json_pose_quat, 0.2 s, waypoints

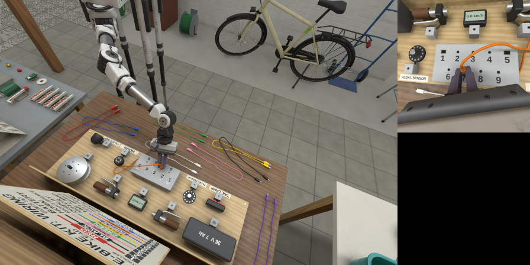R 871 468 868, 58 0 -81, 0 -100 0, 11. Base. Camera 1192 625 1658, -56 -2 -83, -16 98 9
{"arm": {"position": [0.871, 0.468, 0.868], "rotation": [0.001, 0.953, 0.001, 0.304], "gripper": 0.011}, "base": [0.000, 0.000, 0.000]}

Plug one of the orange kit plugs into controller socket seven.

{"arm": {"position": [0.871, 0.469, 0.867], "rotation": [0.000, 0.954, 0.001, 0.298], "gripper": 0.026}}
